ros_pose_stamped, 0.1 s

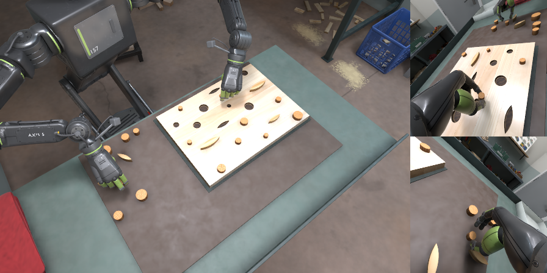R 468 -286 58, 4 0 -100, 98 -17 4, 33, tips 15 23 124, 24 70 125, 6 71 126, -10 40 66, -21 39 60. L 504 211 83, -12 -9 -99, -59 81 0, 5, tips 15 -33 124, 16 -60 125, 6 -45 63, -10 -42 56, -22 -42 51. Base. Camera 921 -352 937, -34 38 -86, 74 67 0
right_pose: {position: {x: 0.4677, y: -0.2861, z: 0.0581}, orientation: {x: 0.766, y: 0.642, z: 0.014, w: 0.012}}
right_gripper: {position: 0.0326}
right_thumb: {thumb_x: 0.0146, thumb_y: 0.0230, thumb_z: 0.1243}
right_index: {index_x: 0.0236, index_y: 0.0703, index_z: 0.1252}
right_middle: {middle_x: 0.0060, middle_y: 0.0710, middle_z: 0.1255}
right_ring: {ring_x: -0.0098, ring_y: 0.0403, ring_z: 0.0660}
right_little: {little_x: -0.0215, little_y: 0.0393, little_z: 0.0597}
left_pose: {position: {x: 0.5043, y: 0.2105, z: 0.0830}, orientation: {x: 0.308, y: -0.948, z: 0.024, w: 0.071}}
left_gripper: {position: 0.0046}
left_thumb: {thumb_x: 0.0150, thumb_y: -0.0329, thumb_z: 0.1245}
left_index: {index_x: 0.0163, index_y: -0.0598, index_z: 0.1253}
left_middle: {middle_x: 0.0065, middle_y: -0.0451, middle_z: 0.0626}
left_ring: {ring_x: -0.0097, ring_y: -0.0425, ring_z: 0.0557}
left_little: {little_x: -0.0220, little_y: -0.0417, little_z: 0.0506}
base: {forward: 0.0000, left: 0.0000, turn_left: 0.000}

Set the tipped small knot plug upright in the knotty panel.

right_pose: {position: {x: 0.4676, y: -0.2861, z: 0.0582}, orientation: {x: 0.766, y: 0.642, z: 0.014, w: 0.012}}
right_gripper: {position: 0.0325}
right_thumb: {thumb_x: 0.0147, thumb_y: 0.0236, thumb_z: 0.1247}
right_index: {index_x: 0.0235, index_y: 0.0704, index_z: 0.1257}
right_ring: {ring_x: -0.0098, ring_y: 0.0403, ring_z: 0.0661}
right_little: {little_x: -0.0213, little_y: 0.0393, little_z: 0.0598}
left_pose: {position: {x: 0.5037, y: 0.2102, z: 0.0828}, orientation: {x: 0.307, y: -0.947, z: 0.027, w: 0.088}}
left_gripper: {position: 0.0000}
left_thumb: {thumb_x: 0.0160, thumb_y: -0.0389, thumb_z: 0.1225}
left_index: {index_x: 0.0163, index_y: -0.0548, index_z: 0.1233}
left_middle: {middle_x: 0.0064, middle_y: -0.0448, middle_z: 0.0632}
left_ring: {ring_x: -0.0107, ring_y: -0.0425, ring_z: 0.0567}
left_little: {little_x: -0.0210, little_y: -0.0417, little_z: 0.0516}
base: {forward: 0.0001, left: 0.0001, turn_left: 0.000}
